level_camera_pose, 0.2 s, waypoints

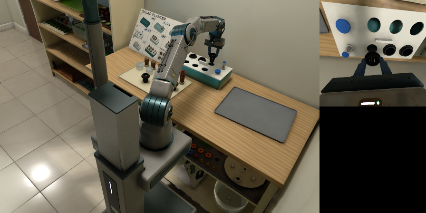R 365 751 1386, 12 96 24, -88 -1 48, 39. Base. Camera 906, 2 66 75, 100 -4 0
R591688596512596524412499548039 B500500500

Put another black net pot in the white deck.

R591697596512596524412499548034
